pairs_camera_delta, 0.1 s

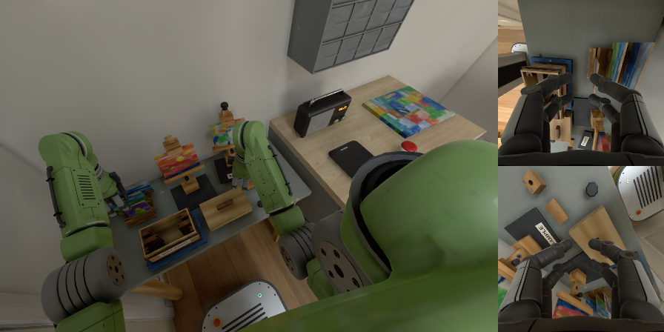R -32 52 751, -14 52 84, -12 84 -54, 23, tips 19 -20 146, 18 19 147, -18 19 147, -18 -19 147. L -421 127 667, 3 66 75, -50 -64 58, 26, tips 19 20 146, 18 -21 147, -18 -21 147, -18 21 146. Base. Camera 794, 0 -59 -81

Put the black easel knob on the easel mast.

R: position x=+40 y=+38 z=+29 rotation rx=-1.3 ry=-0.6 rz=-7.5 grip=+1 thumb thumb_x=+0 thumb_y=+0 thumb_z=+1 index index_x=+0 index_y=+0 index_z=+0 middle middle_x=+0 middle_y=+1 middle_z=+0 ring ring_x=+0 ring_y=+0 ring_z=+0 | L: position x=+0 y=+0 z=+0 grip=+1 thumb thumb_x=+0 thumb_y=+0 thumb_z=+0 index index_x=+0 index_y=+0 index_z=+0 middle middle_x=+0 middle_y=+0 middle_z=+0 ring ring_x=+0 ring_y=+0 ring_z=+0 | base forward=+0 left=+0 turn_left=+0.0
